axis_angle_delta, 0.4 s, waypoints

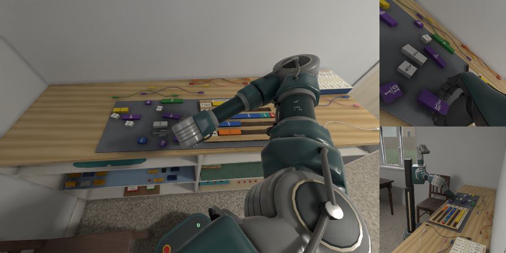R 418 -204 29, 3 -3 -100, 86 -51 4, 32, tips 15 23 124, 24 71 126, 6 70 126, -10 40 66, -21 39 60. Base. Head -32 52. Camera 116 -44 543, 52 -32 -79, -53 -85 0

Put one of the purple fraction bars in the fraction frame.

position: 0.1 0.0 -0.3; rotation: 0.34 -0.93 0.11 0.1; gripper: 2.2; thumb: -0.1 0.3 0.0; index: 0.0 -0.7 0.0; middle: 0.0 -0.5 0.0; little: 0.0 0.0 0.0
